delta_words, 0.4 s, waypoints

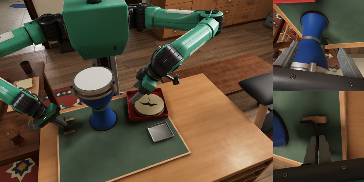R -378 711 549, 48 87 12, -82 49 -29, 4. L -26 511 546, -57 81 11, -17 2 -99, 78. Base. Camera 753, -3 68 74, 100 4 0

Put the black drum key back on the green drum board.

R right 2 down 12 away 1 cw 1 open 15 L left 20 down 35 near 10 tipaway 5 cw 11 tipleft 12 open 14 B500500500
